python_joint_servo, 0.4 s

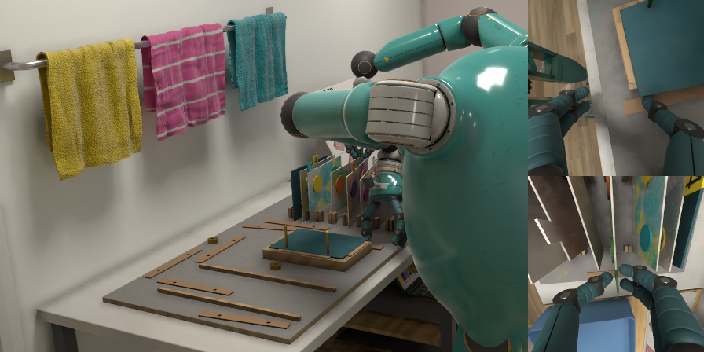R joints 101 62 -100 83 -75 68 -156, 550 -259 152, 8 2 -100, 96 25 9, 9, tips 0 -13 145, 12 13 146, -12 13 146. L joints 94 9 -94 85 -80 95 93, 288 -20 39, -20 44 -88, 98 2 -22, 74, tips 0 46 146, 12 -45 147, -12 -45 147. Torso joints 483. Base. Camera -787 1270 655, 72 -64 -26, -67 -73 -7
right.servo_j([1.770, 1.075, -1.741, 1.450, -1.308, 1.184, -2.729])
right.gripper.move(0.009)
right.move_thumb(0.000, -0.013, 0.145)
right.move_index(0.012, 0.013, 0.146)
right.move_middle(-0.012, 0.013, 0.146)
left.servo_j([1.644, 0.151, -1.635, 1.486, -1.404, 1.653, 1.618])
left.gripper.move(0.074)
left.move_thumb(0.000, 0.046, 0.146)
left.move_index(0.012, -0.045, 0.147)
left.move_middle(-0.012, -0.045, 0.147)
torso.move(0.483)
base.move(0.000, 0.000, 0.000)

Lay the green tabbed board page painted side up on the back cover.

right.servo_j([1.771, 1.076, -1.741, 1.451, -1.308, 1.184, -2.729])
right.gripper.move(0.010)
right.move_thumb(0.000, -0.014, 0.145)
left.servo_j([1.643, 0.139, -1.634, 1.499, -1.401, 1.650, 1.641])
left.move_index(0.012, -0.045, 0.146)
left.move_middle(-0.012, -0.045, 0.146)
